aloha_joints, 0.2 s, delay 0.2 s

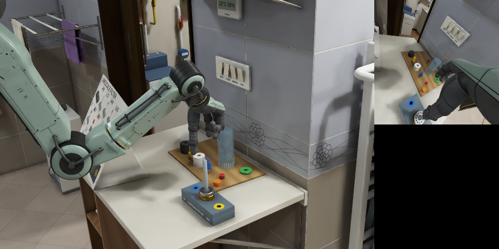R joints 18 15 110 29 -98 -37, 591 -43 200, -3 4 -100, 85 52 0, 95, tips 20 -3 149, 30 113 150, 8 110 150, -13 48 79. Torso joints 788. Base. Camera 6 -1056 753, 43 81 -39, 87 -49 -7
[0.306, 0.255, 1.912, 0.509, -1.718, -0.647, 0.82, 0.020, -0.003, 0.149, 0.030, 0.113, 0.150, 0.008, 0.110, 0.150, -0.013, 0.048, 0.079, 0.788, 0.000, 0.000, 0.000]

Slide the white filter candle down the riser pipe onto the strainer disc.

[0.080, 0.304, 1.873, 0.380, -1.629, -0.548, 0.55, 0.020, 0.015, 0.149, 0.030, 0.096, 0.150, 0.008, 0.096, 0.150, -0.013, 0.048, 0.079, 0.788, 0.000, 0.000, 0.000]
